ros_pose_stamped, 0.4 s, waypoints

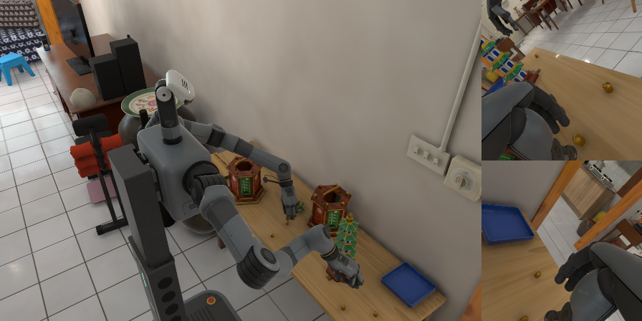R 426 -506 165, 3 -4 -100, 51 -86 5, 38, tips 17 20 123, 26 74 125, 6 74 124, -13 40 67. L 527 -38 56, -1 -5 -100, 26 96 -5, 27, tips 17 -25 124, 25 -68 124, 6 -69 124, -13 -40 67. Base. Camera -307 -1063 1345, 40 70 -59, 85 -53 -4
right_pose: {position: {x: 0.4258, y: -0.5062, z: 0.1650}, orientation: {x: 0.964, y: 0.264, z: 0.010, w: 0.021}}
right_gripper: {position: 0.0380}
right_thumb: {thumb_x: 0.0171, thumb_y: 0.0196, thumb_z: 0.1232}
right_index: {index_x: 0.0260, index_y: 0.0740, index_z: 0.1245}
right_middle: {middle_x: 0.0056, middle_y: 0.0741, middle_z: 0.1241}
right_ring: {ring_x: -0.0131, ring_y: 0.0402, ring_z: 0.0667}
left_pose: {position: {x: 0.5266, y: -0.0378, z: 0.0559}, orientation: {x: -0.133, y: -0.991, z: 0.024, w: 0.001}}
left_gripper: {position: 0.0265}
left_thumb: {thumb_x: 0.0167, thumb_y: -0.0255, thumb_z: 0.1238}
left_index: {index_x: 0.0255, index_y: -0.0682, index_z: 0.1242}
left_middle: {middle_x: 0.0056, middle_y: -0.0688, middle_z: 0.1242}
left_ring: {ring_x: -0.0131, ring_y: -0.0403, ring_z: 0.0665}
base: {forward: 0.0000, left: 0.0000, turn_left: 0.000}

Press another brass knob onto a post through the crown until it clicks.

right_pose: {position: {x: 0.4257, y: -0.5064, z: 0.1652}, orientation: {x: 0.964, y: 0.264, z: 0.010, w: 0.021}}
right_gripper: {position: 0.0375}
right_thumb: {thumb_x: 0.0163, thumb_y: 0.0203, thumb_z: 0.1232}
right_index: {index_x: 0.0265, index_y: 0.0742, index_z: 0.1245}
right_middle: {middle_x: 0.0056, middle_y: 0.0733, middle_z: 0.1241}
right_ring: {ring_x: -0.0133, ring_y: 0.0400, ring_z: 0.0662}
left_pose: {position: {x: 0.5213, y: -0.0463, z: 0.0359}, orientation: {x: -0.133, y: -0.991, z: 0.023, w: 0.001}}
left_gripper: {position: 0.0264}
left_index: {index_x: 0.0257, index_y: -0.0683, index_z: 0.1243}
left_middle: {middle_x: 0.0056, middle_y: -0.0687, middle_z: 0.1244}
left_ring: {ring_x: -0.0133, ring_y: -0.0401, ring_z: 0.0657}
base: {forward: 0.0000, left: 0.0000, turn_left: -0.001}
